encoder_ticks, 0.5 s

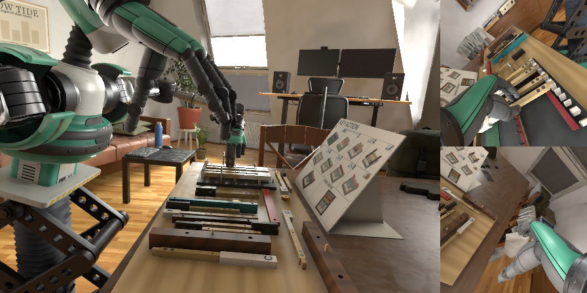R joints 120 98 -70 123 -88 88 -154, 418 -384 304, 1 0 -100, 100 -1 1, 96, tips 15 -12 123, 21 106 124, 4 106 125, -13 107 122, -28 104 102. L joints 119 73 -119 84 137 -75 -92, 484 364 66, -2 -4 -100, 0 100 -4, 14, tips 14 -33 125, 24 -61 126, 6 -61 126, -10 -43 56, -22 -42 51. Torso joints 164. Base. Camera 486 -734 352, -4 98 -20, 100 5 5
3409,3164,1255,3451,1046,3047,298,96,15,-12,123,21,106,124,4,106,125,-13,107,122,-28,104,102,3404,2883,689,3000,3606,1190,1006,14,14,-33,125,24,-61,126,6,-61,126,-10,-43,56,-22,-42,51,164,0,0,2048

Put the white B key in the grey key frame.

3409,3164,1255,3451,1046,3047,298,96,15,-12,123,21,106,124,4,106,125,-13,107,122,-28,104,102,3404,2883,689,3000,3606,1190,1006,20,15,-29,125,24,-65,126,6,-64,126,-10,-41,63,-22,-40,56,164,0,0,2048
